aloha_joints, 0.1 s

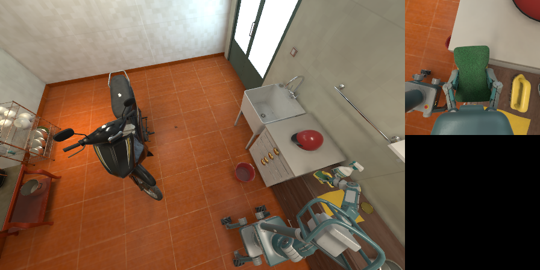R joints -24 37 73 43 69 84, 532 372 238, -16 62 -77, 97 26 0, 46. Base. Camera -531 403 1493, 13 45 -88, 96 -27 0
[-0.426, 0.639, 1.273, 0.743, 1.205, 1.468, 0.66, 0.000, 0.000, 0.000]

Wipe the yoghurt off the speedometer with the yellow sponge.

[-0.469, 0.520, 1.373, 0.739, 1.196, 1.514, 0.64, 0.000, 0.000, 0.000]
